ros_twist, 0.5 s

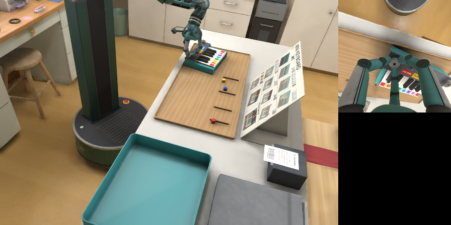R 421 204 856, 1 1 -100, -18 98 1, 19, tips 0 -18 151, 15 9 151, -15 9 151. Base. Camera 1171 -878 1575, -47 60 -65, 75 66 7

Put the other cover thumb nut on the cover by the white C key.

twist: {linear: {x: 0.000, y: 0.000, z: -0.001}, angular: {x: 0.02, y: 0.01, z: -2.07}}
gripper: {position: 0.004}
thumb: {thumb_x: 0.000, thumb_y: 0.000, thumb_z: 0.000}
index: {index_x: 0.000, index_y: 0.000, index_z: 0.000}
middle: {middle_x: 0.001, middle_y: -0.002, middle_z: -0.001}
cmd_vel: {linear: {x: 0.000, y: 0.000}, angular: {z: 0.000}}
